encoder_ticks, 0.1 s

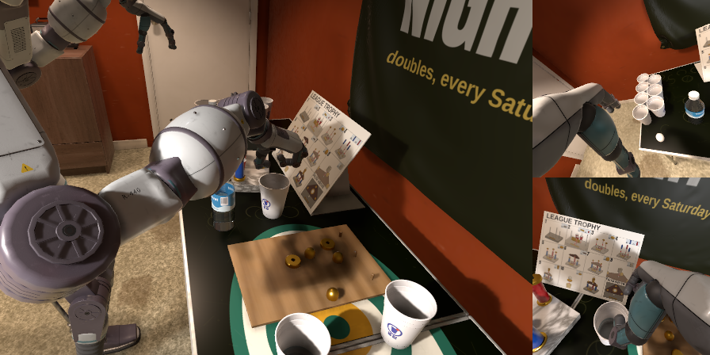R joints 33 41 -49 113 21 -61 68, 613 -88 174, 5 35 -94, 100 -8 3, 29, tips 24 24 134, 25 93 135, 9 54 93. L joints -20 33 53 139 41 -94 21, 313 581 374, 2 2 -100, -87 -50 -3, 119, tips 21 14 152, 30 -130 154, 6 -130 154. Torso joints 566. Base. Camera 333 -846 624, 26 81 -52, 96 -28 5
2422,2515,1490,3331,2291,1357,2826,29,24,24,134,25,93,135,9,54,93,1818,2426,2653,3634,2518,974,2292,119,21,14,152,30,-130,154,6,-130,154,566,0,0,2048

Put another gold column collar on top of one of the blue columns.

2370,2567,1522,3329,2269,1390,2871,29,24,23,134,25,93,135,9,54,93,1818,2427,2652,3634,2517,973,2293,119,21,14,152,30,-130,154,6,-130,154,566,0,0,2048
